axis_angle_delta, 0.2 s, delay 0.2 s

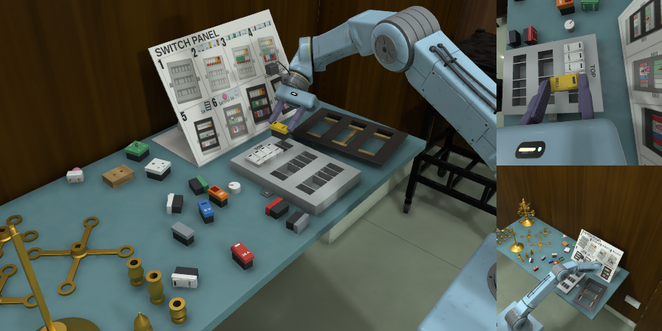R 690 -19 922, -6 78 -62, 100 6 -1, 43. Camera 52 750 1475, 57 -60 -57, -73 -69 0

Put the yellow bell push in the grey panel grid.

position: 0.4 -0.8 -1.8; rotation: 0.71 0.04 -0.71 5.5; gripper: 3.3
